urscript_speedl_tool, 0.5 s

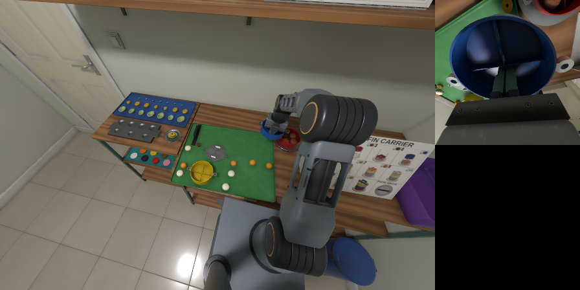R 283 587 485, 0 100 1, 92 0 -40, 1. Base. Head 14 55. Camera 744, 0 82 57, 100 0 0

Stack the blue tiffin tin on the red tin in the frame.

speedl(in_tool([0.128, 0.136, -0.058, 0.00, -0.01, -0.31]), a=5)
rq_move(255)
set_base([0.000, 0.000, 0.000])
set_head([0.00, 0.00])
